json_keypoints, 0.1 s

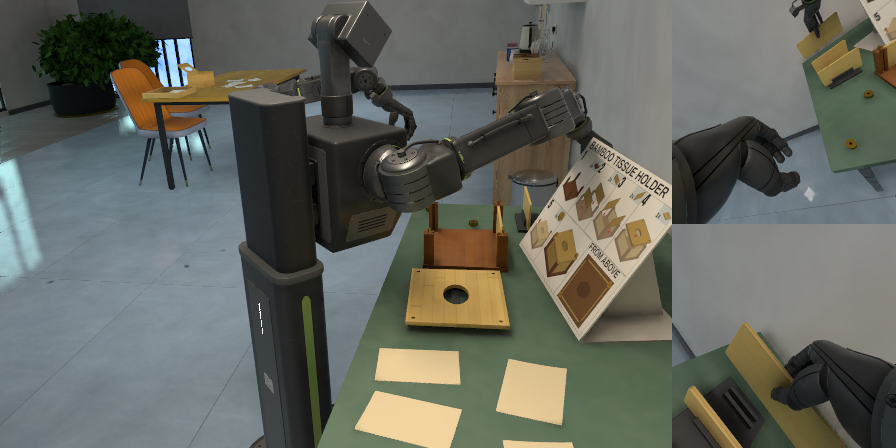R 705 -140 147, 0 0 -100, 86 -51 0, 1, tips 13 33 105, 17 48 105, 3 45 104, -10 41 102, -24 43 92. L 448 309 205, 0 -1 -100, -92 39 0, 20, tips 12 -23 104, 18 -55 106, 3 -56 106, -11 -56 102, -23 -58 92. Base. Camera -538 -1004 592, 46 81 -37, 86 -51 -6
{"right": {"points": [705.3, -140.6, 266.6, 696.2, -135.0, 146.6, 714.6, -145.9, 146.6], "thumb": [13.1, 32.5, 104.6], "index": [17.3, 47.9, 105.5], "middle": [3.0, 45.3, 104.4], "ring": [-10.2, 41.3, 102.2], "little": [-23.6, 42.9, 91.9]}, "left": {"points": [448.4, 310.5, 325.0, 429.7, 317.2, 205.0, 466.8, 301.6, 205.1], "thumb": [12.2, -22.8, 104.3], "index": [17.8, -55.4, 105.6], "middle": [3.1, -55.6, 105.6], "ring": [-10.7, -55.9, 101.9], "little": [-23.3, -57.8, 92.1]}, "base": [0.0, 0.0, 0.000]}

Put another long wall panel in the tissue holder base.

{"right": {"points": [704.9, -139.9, 302.3, 696.1, -134.6, 182.3, 713.3, -144.9, 182.2], "thumb": [12.1, 45.5, 100.6], "index": [16.8, 40.7, 103.2], "middle": [4.0, 43.3, 104.4], "ring": [-10.2, 39.0, 101.4], "little": [-23.5, 43.5, 91.9]}, "left": {"points": [448.5, 310.3, 325.1, 429.9, 317.1, 205.1, 466.8, 301.6, 205.1], "thumb": [12.4, -23.2, 105.1], "index": [17.8, -55.2, 105.5], "middle": [3.1, -55.6, 105.9], "little": [-23.2, -58.0, 92.1]}, "base": [0.1, -0.1, 0.000]}
